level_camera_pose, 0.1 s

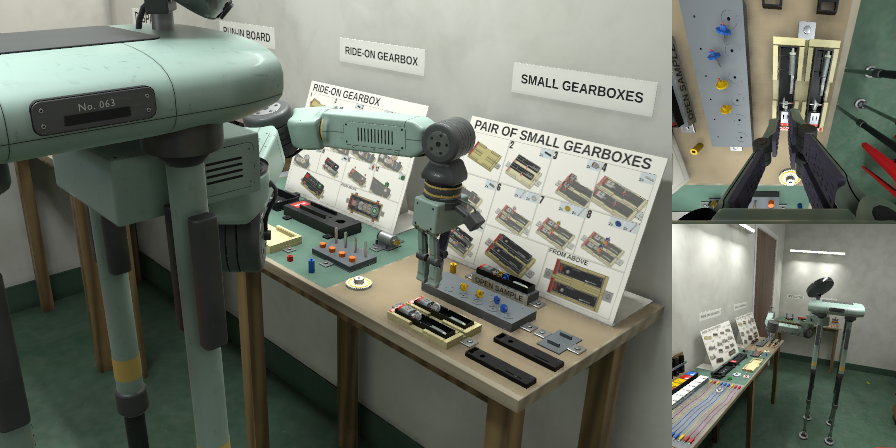R 168 548 1125, -6 100 2, -73 -3 -68, 10. Base. Camera 628, 0 37 93, 100 1 0
R542637531494600502427497432010 B500500500

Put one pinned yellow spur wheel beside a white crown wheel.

R542637532494600502426497432010
